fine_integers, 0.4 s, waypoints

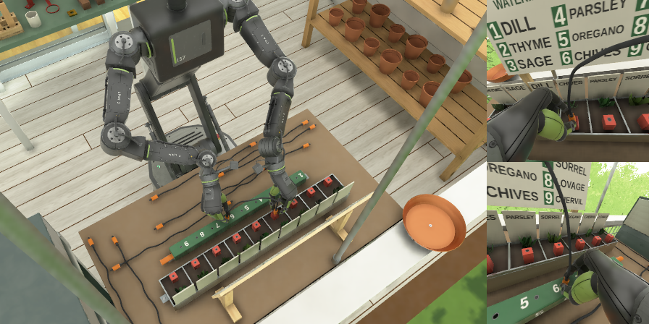R 612 -180 861, 37 25 -90, 71 -70 10, 3, tips 16 34 123, 16 60 126, 7 45 63, -10 42 56, -22 42 51. L 697 -31 904, 16 -40 -90, -94 -35 -1, 2, tips 16 -36 124, 16 -61 126, 6 -45 63, -10 -43 56, -22 -41 51. Base. Camera 1137 -502 2206, -43 31 -85, 55 83 3
61171,-17976,86080,-27378,-11734,-6857,307,1624,3444,12313,1590,6027,12578,687,4474,6294,-1044,4246,5590,-2209,4225,5085,69677,-3127,90362,23417,-16263,5372,164,1642,-3622,12359,1585,-6109,12553,617,-4463,6266,-989,-4309,5562,-2163,-4145,5094,0,0,0

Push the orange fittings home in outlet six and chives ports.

60505,-18630,86339,-27406,-11726,-6835,1483,1574,2591,12363,1538,6824,12526,638,4353,6962,-1038,4097,6179,-2124,4024,5543,69258,-2303,90674,23423,-16265,5333,1579,1540,-2478,12361,1463,-6785,12553,617,-4341,6933,-982,-4136,6130,-2126,-3992,5589,-8,-8,0
